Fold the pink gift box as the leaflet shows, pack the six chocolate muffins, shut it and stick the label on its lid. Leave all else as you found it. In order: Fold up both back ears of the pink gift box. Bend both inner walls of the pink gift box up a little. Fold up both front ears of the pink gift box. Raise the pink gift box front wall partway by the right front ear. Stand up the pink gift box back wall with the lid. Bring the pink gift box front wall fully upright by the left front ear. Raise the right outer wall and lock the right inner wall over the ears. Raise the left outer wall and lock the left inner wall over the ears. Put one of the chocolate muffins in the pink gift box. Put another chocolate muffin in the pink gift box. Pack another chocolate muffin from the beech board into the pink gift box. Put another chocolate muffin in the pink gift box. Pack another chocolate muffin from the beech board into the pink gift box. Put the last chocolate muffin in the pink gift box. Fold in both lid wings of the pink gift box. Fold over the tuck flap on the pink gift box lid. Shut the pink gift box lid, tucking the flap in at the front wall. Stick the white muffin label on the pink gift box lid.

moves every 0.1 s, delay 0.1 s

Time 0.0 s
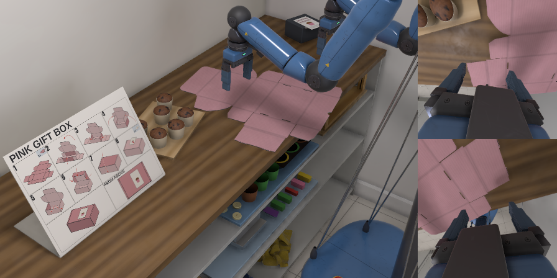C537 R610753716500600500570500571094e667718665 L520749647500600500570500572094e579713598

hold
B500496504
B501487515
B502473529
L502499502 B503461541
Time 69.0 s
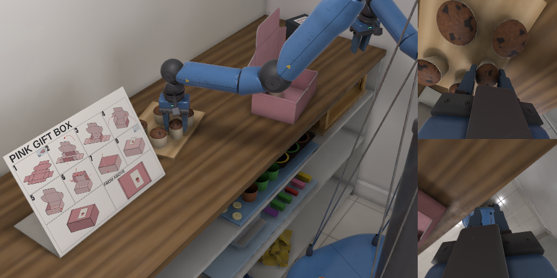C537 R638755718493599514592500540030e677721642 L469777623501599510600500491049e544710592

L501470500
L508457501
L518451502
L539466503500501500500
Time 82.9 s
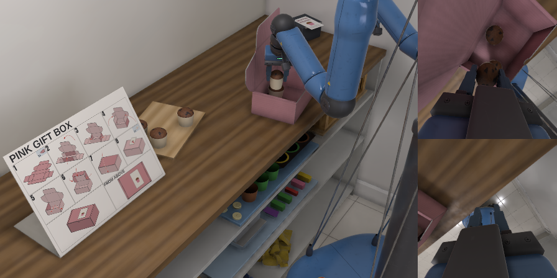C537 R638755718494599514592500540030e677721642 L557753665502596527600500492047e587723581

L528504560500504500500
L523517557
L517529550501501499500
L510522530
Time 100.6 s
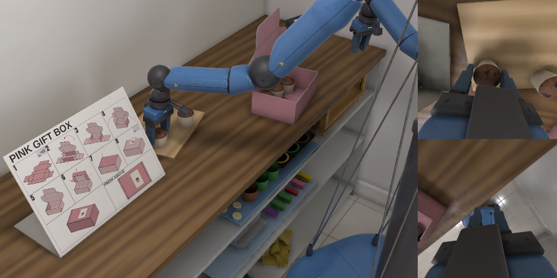C537 R638755718493599514592500540030e677721642 L455779611492599506558500582059e536705590

L500499500500500500497
hold
hold
hold
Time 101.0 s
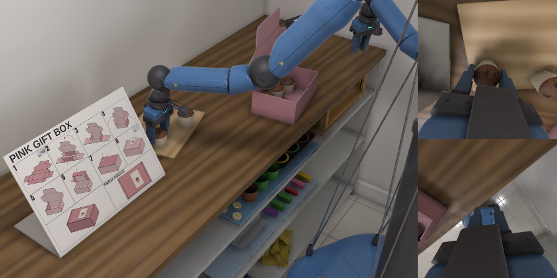C537 R638755718493599514592500540030e677721642 L455779611492599506558500582056e536705590

hold
L501500499500500500497
L501500499500500500496
hold
L500499500
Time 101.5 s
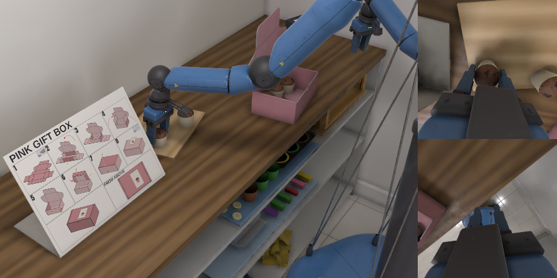C537 R638755718493599514592500540030e677721642 L455779611492599506558500582052e536706590

hold
hold
L500499500500500500497
L500498500500500500496
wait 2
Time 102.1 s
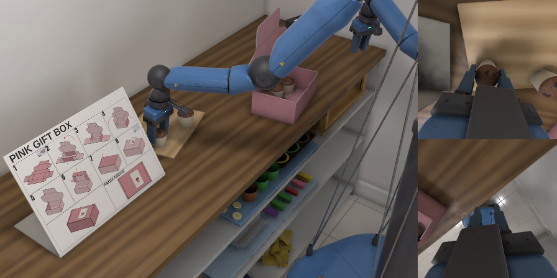C537 R638755718493599514592500540030e677721642 L455778611492599506558500582050e536706590

hold
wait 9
L500496500
L500491500
L500481500
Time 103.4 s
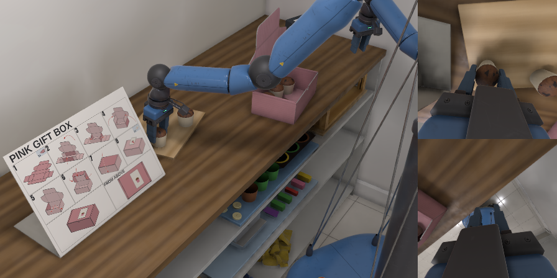C537 R638755718493599514592500540030e677721642 L455776611492599506558500582049e537706590

L502471500
L507458501
L516452504
L535466509
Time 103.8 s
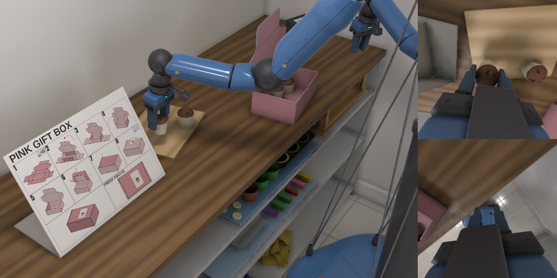C537 R638755718494599514592500540030e677721642 L457762611491599506558500582049e539707589

L554486513500501500500
L562496515
L563497515
L563497515
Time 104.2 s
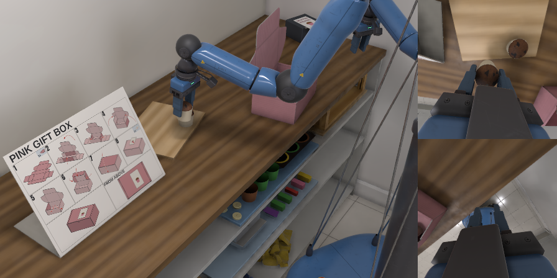C537 R638755718493599514592500540030e677721642 L483755617491599506558501581049e561718588

L563498515500501499500
L563498515
L562498515
L562497515
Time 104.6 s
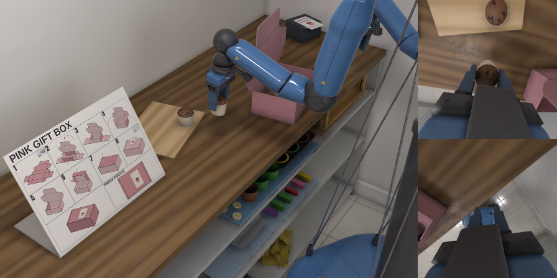C537 R638755718494599514592500540030e677721642 L506754622491599506559501581049e576722584

L562497517501501499500
L560498523
L556499529500501499500
L551500537
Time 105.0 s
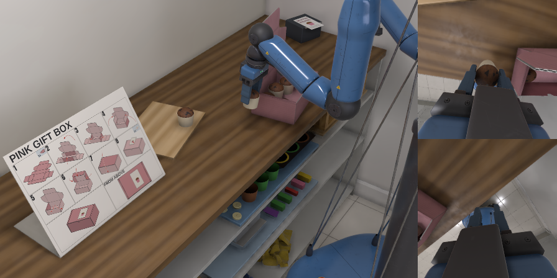C537 R638755718493599514592500540030e677721642 L536752632491599506560501580049e592723574

L546500544
L543501548
L541501550501501499500
L541500551
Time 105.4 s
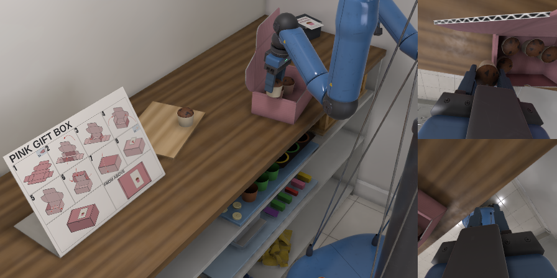C537 R638755718494599514592500540030e677721642 L555753652491599506560501580049e588723579

L541500550
L541502550
L539505551500501499500
L533518549
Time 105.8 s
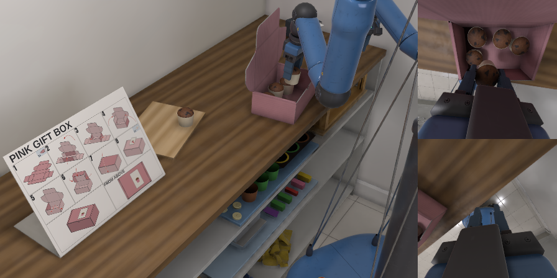C537 R638755718493599514592500540030e677721642 L571753671491599506561500580049e586722590

L526529543
L515521526501500500500
L506507509
hold
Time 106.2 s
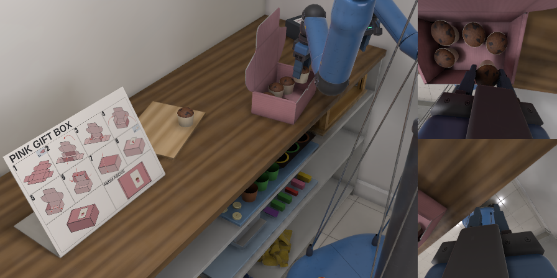C537 R638755718493599514592500540030e677721642 L580762685491599506561501579049e588719603

L500500499
hold
hold
L500501501
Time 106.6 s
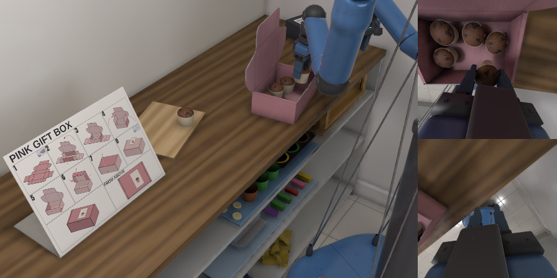C537 R638755718493599514592500540030e677721642 L580762685492599506561500579049e588719603

L500501501
hold
hold
L500509500
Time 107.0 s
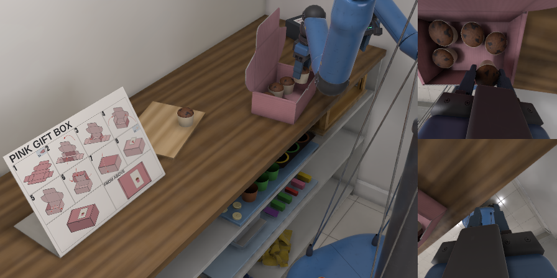C537 R638755718493599514592500540030e677721642 L580762685492599506561500579049e588719603

L501519500
L501529500
L500534500
L500531500
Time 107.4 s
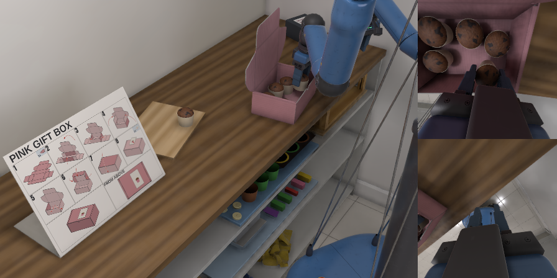C537 R638755718493599514592500540030e677721642 L580772685492599506561500579049e588720602

L500524499500500500515
L500513499
hold
hold
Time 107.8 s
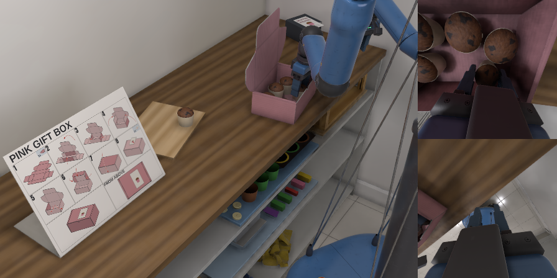C537 R638755718493599514592500540030e677721642 L580781685492599506561500579059e588720602

hold
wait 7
L500486499
L500470499
L500455500
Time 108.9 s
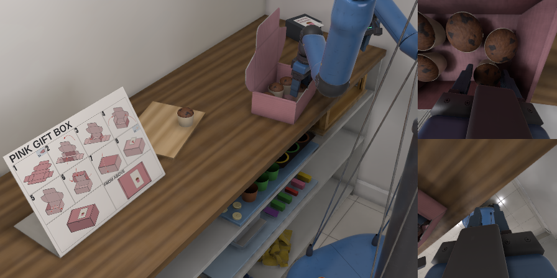C537 R638755718493599514592500540030e677721642 L580778685492599506561500579064e588720601

L498448496500501500503
L486464476500502500500
L472485454500504500500
L463497445499508500500
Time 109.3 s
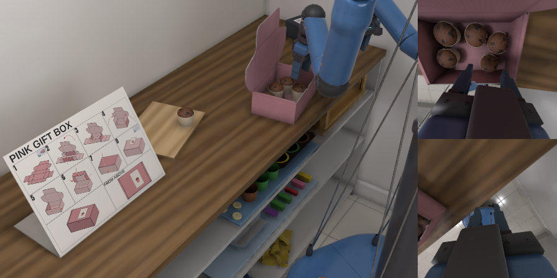C537 R638755718493599514592500540030e677721642 L576759678492599507563500578064e587722594

L458500445499512500500
L457501446500513500500
L458501448500513501500
L458500448499513501500
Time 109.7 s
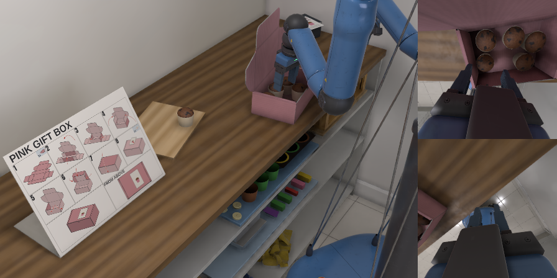C537 R638754718493599514592500540030e677721642 L557759655494599509575499566067e589723577

L457500448499514501500
L454501451499514501500
L451502457499514501500
L444504471499515501500
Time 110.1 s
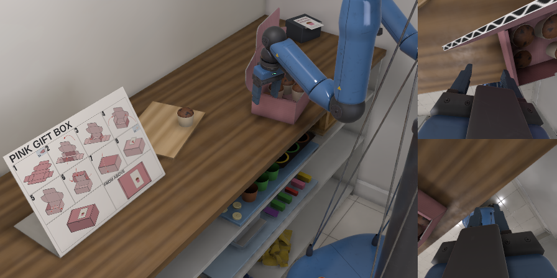C537 R638755718493599514592500540030e677721642 L538759634495599510587499549067e593723573

L437506489500515500500
L433507504499515500500
L433507514499514501500
L433507517500514501500
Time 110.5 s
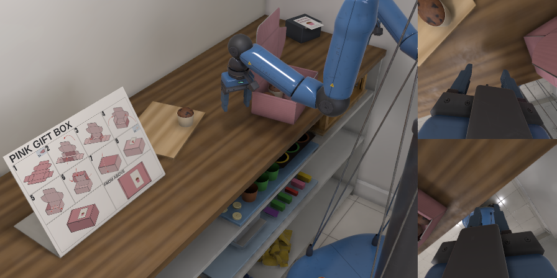C537 R638755718493599514592500540030e677721642 L511761631498599510596499528067e575722586

L434507518500514501500
L435506517500513501500
L439505516500512501500
L462503510500508501500
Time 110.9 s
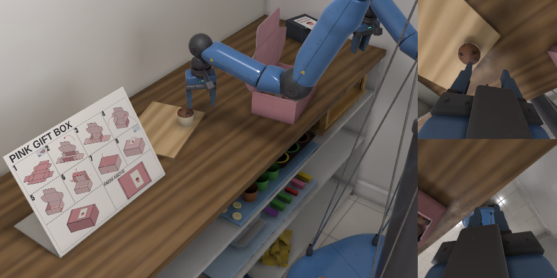C537 R638755718493599514592500540030e677721642 L483765639500599510600499509067e551713597

L486501504
hold
hold
L501499500
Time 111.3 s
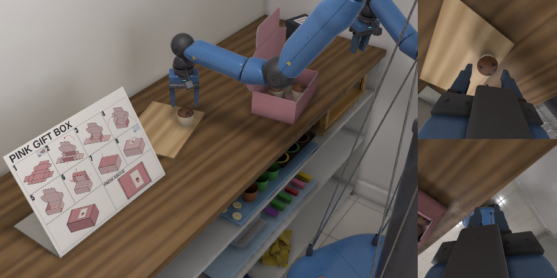C537 R638755718493599514592500540030e677721642 L477765641500599510600500504067e548711599

hold
hold
L499501501
hold
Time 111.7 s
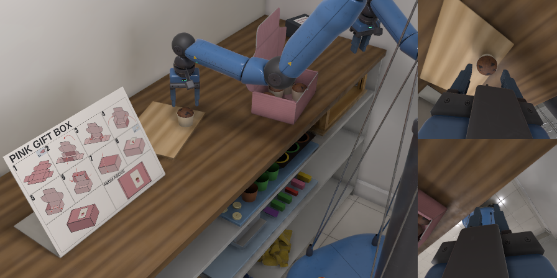C537 R638755718493599514592500540030e677721642 L477765641500599510600500504067e548711599

hold
hold
L501507500
L500516500500500500497
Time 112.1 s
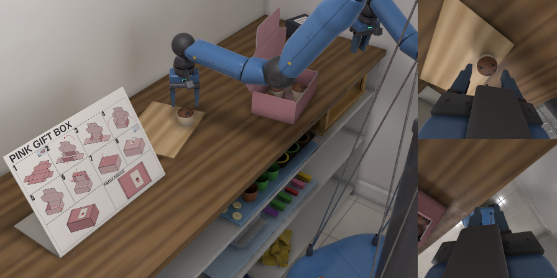C537 R638755718493599514592500540030e677721642 L477765641500599510600500504067e548711599

L500522500
L500524500
L500521500
L500514500
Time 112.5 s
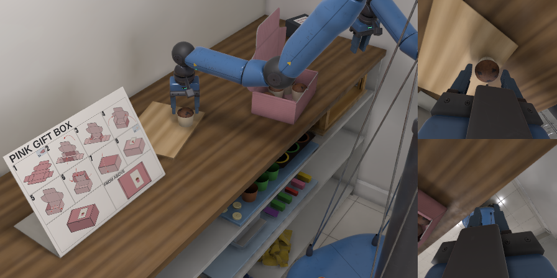C537 R638755718493599514592500540030e677721642 L477776641500599510600499504064e548711599

L501507500500500501497
hold
L500500500500500500497
hold
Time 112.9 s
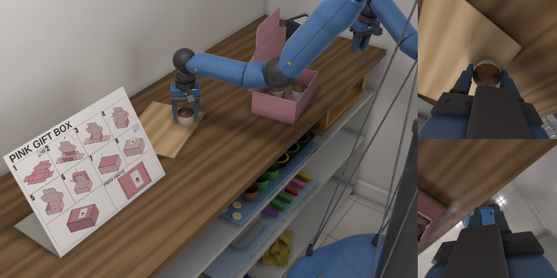C537 R638755718493599514592500540030e677721642 L477778641499599510600500504061e548711599

L500499499500500500497
hold
hold
L500500500
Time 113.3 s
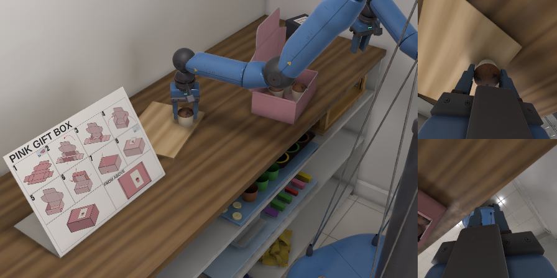C537 R638755718493599514592500540030e677721642 L477778641499599510600500504056e548711599

L500500500500500500497
L500499500500500500496
hold
hold
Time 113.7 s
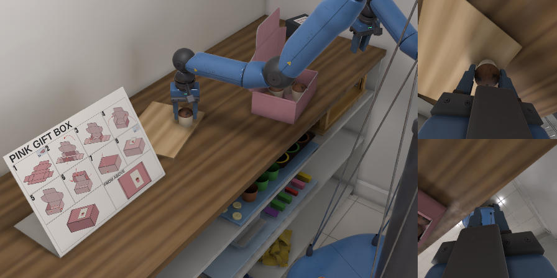C537 R638755718493599514592500540030e677721642 L477778641500599510600500504052e548711599

hold
hold
L500499500500500500497
L500499500500500500496
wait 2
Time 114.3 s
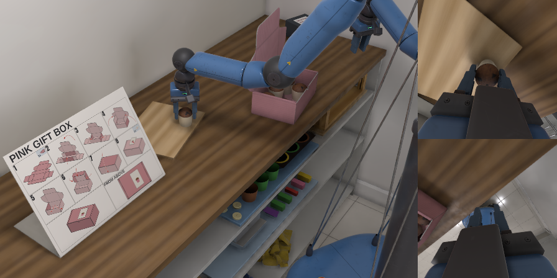C537 R638755718493599514592500540030e677721642 L477778641500599510600500504049e548711599

hold
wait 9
L500496499
L500491499
L500481500
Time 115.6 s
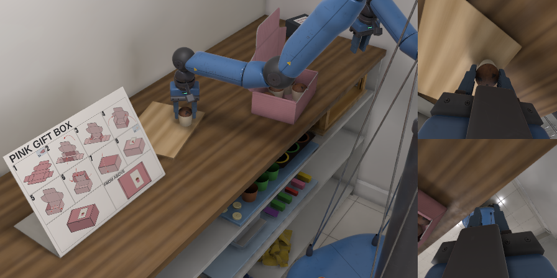C537 R638755718493599514592500540030e677721642 L477777641500599510600500504049e548711599

L501470500
L507458498
L517452495
L536465490
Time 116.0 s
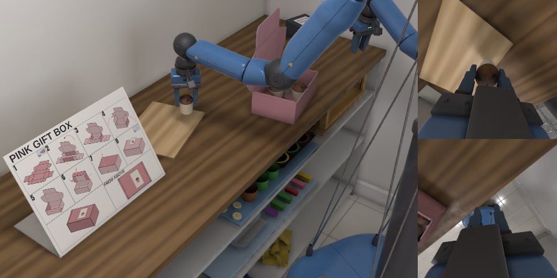C537 R638755718494599514592500540030e677721642 L480760640499599510600500504049e551712597

L554484486500501500500
L563494484
L564496483500501499500
L563496483
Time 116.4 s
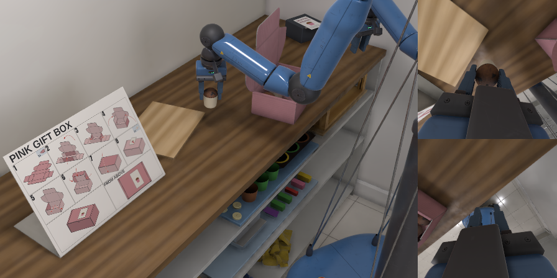C537 R638755718493599514592500540030e677721642 L505754633499599511600501503049e571721588

L563496485500501499500
L563497494500502499500
L562498506
L557498523
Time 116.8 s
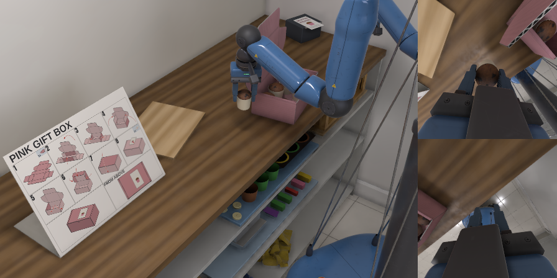C537 R638755718493599514592500540030e677721642 L532753630499599511600501501049e590723577

L550499538500501499500
L544501547
L542501551500501499500
L541501552
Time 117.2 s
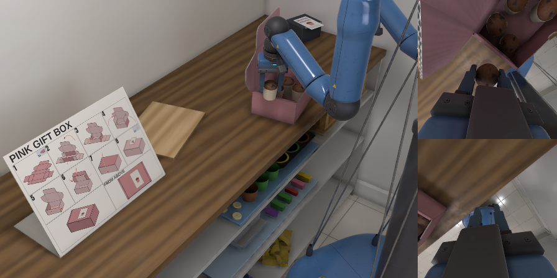C537 R638755718493599514592500540030e677721642 L550752645499599510600501500049e590723576

L541501551501501499500
L538507552
L533512550
L520509532
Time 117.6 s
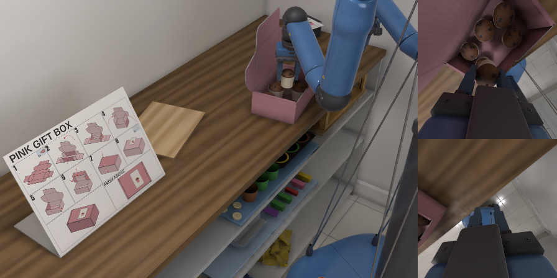C537 R638755718493599514592500540030e677721642 L567755667500599510600500499049e586723587

L507503512
hold
hold
L500500500500501500500
